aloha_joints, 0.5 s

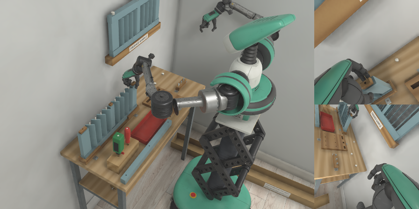R joints 86 97 -71 93 -61 77 131, 401 -479 317, 0 0 -100, 70 71 0, 41, tips 16 9 116, 15 85 118, 6 43 74, -9 40 66, -21 39 59. L joints 88 46 -87 95 63 -69 53, 567 155 204, -11 -3 -99, -99 2 11, 34, tips 11 -23 124, 21 -71 125, 4 -72 125, -10 -40 67, -22 -39 60. Torso joints 328. Base. Camera -174 1272 1291, 34 -65 -68, -86 -50 6
[1.528, 0.794, -1.514, 1.658, 1.107, -1.200, 0.934, 0.35, 0.011, -0.023, 0.124, 0.021, -0.071, 0.125, 0.004, -0.072, 0.125, -0.010, -0.040, 0.067, -0.022, -0.039, 0.060, 1.498, 1.684, -1.234, 1.619, -1.066, 1.351, 2.283, 0.42, 0.016, 0.009, 0.116, 0.015, 0.085, 0.118, 0.006, 0.043, 0.074, -0.009, 0.040, 0.066, -0.021, 0.039, 0.059, 0.328, 0.000, 0.000, 0.000]

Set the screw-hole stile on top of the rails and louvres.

[1.580, 0.801, -1.467, 1.671, 1.160, -1.275, 0.906, 0.44, 0.015, -0.019, 0.124, 0.024, -0.075, 0.125, 0.006, -0.076, 0.125, -0.010, -0.040, 0.067, -0.021, -0.039, 0.060, 1.498, 1.684, -1.233, 1.620, -1.066, 1.351, 2.284, 0.42, 0.015, 0.009, 0.116, 0.015, 0.085, 0.118, 0.006, 0.043, 0.074, -0.009, 0.041, 0.066, -0.021, 0.039, 0.059, 0.328, 0.000, 0.000, 0.000]
